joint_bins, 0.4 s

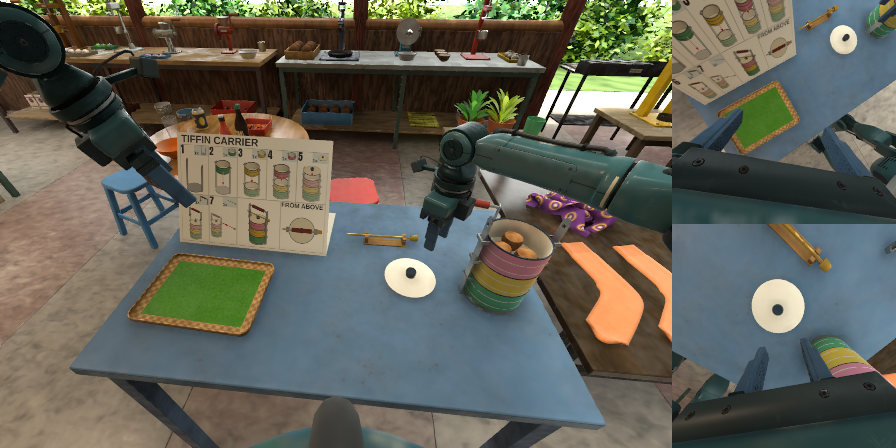R joints 87 34 -93 73 89 -85 -7, 562 -212 977, -1 -1 -100, 72 -69 0, 46. L joints 95 60 -75 98 100 -86 -10, 501 255 1152, 24 -31 -92, -77 -64 1, 109. Torso joints 452. Base. Head 0 40. Camera 114 0 1390, 77 0 -64, 0 -100 0

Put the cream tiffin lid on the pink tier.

105 103 123 96 118 150 158 106 126 129 127 130 127 130 128 254 132 128 128 128 128 128
